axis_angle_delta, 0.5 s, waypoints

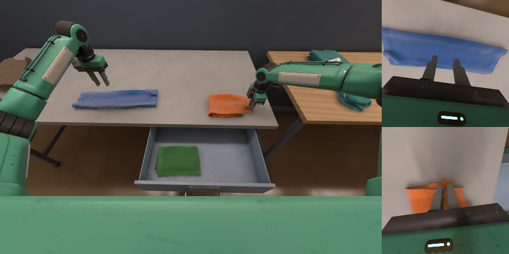R 667 -326 818, 0 -1 -100, -100 -1 0, 9. L 691 420 959, 0 0 -100, 0 100 0, 34. Base. Head 0 54. Camera 128 1 1389, 58 0 -81, 0 -100 0

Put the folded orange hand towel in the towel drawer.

right position: 0.1 0.8 2.8; rotation: -0.99 0.01 -0.11 4.6; gripper: 0.7
left position: 0.1 0.0 0.0
base: 0.0 0.0 0.0
